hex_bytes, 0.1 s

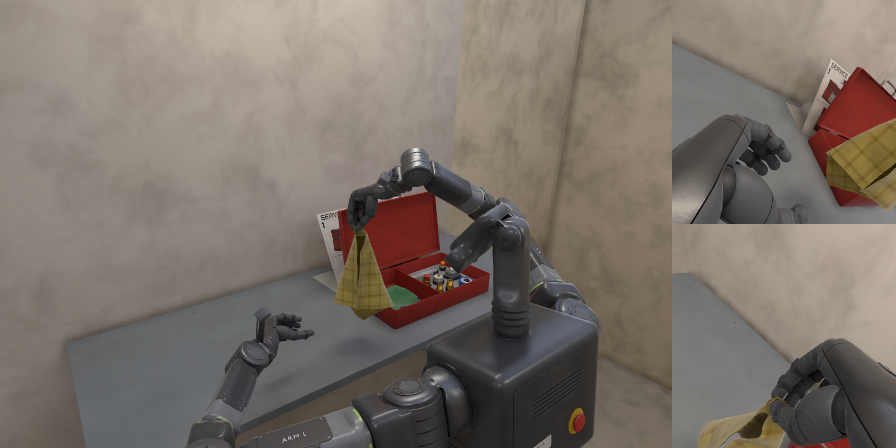R 53 407 1110, -22 97 3, -76 -19 62, 0, tips 17 44 122, 21 58 125, 4 57 125, -13 52 122, -27 54 109. L -90 622 975, 80 27 54, 56 0 -83, 45, tips 15 -17 124, 21 -77 125, 4 -77 125, -12 -78 122, -27 -79 109. Base. Camera 782, 0 34 94, 100 1 0

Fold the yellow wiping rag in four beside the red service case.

7F27F580C7D08C5803FFF800800800800800800800800800800800800800800800802800804800800800879800800800800800800800800800800800800800800800800800800
